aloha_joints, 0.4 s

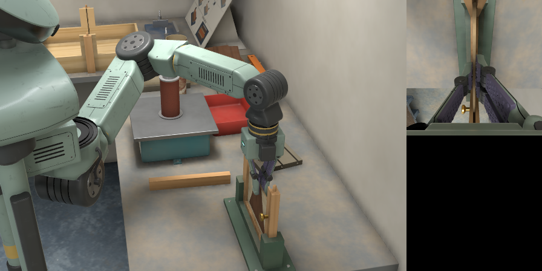R joints -44 110 77 117 67 92 -145, 614 -128 145, 0 0 -100, 94 -34 0, 3. Torso joints 619. Base. Camera -6 -917 889, 44 73 -52, 86 -51 0
[-0.777, 1.913, 1.351, 2.042, 1.167, 1.601, -2.535, 0.03, 0.619, 0.000, 0.000, 0.000]

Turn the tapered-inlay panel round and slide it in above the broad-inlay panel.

[-0.776, 1.914, 1.350, 2.041, 1.164, 1.603, -2.535, 0.15, 0.619, 0.000, 0.000, 0.000]
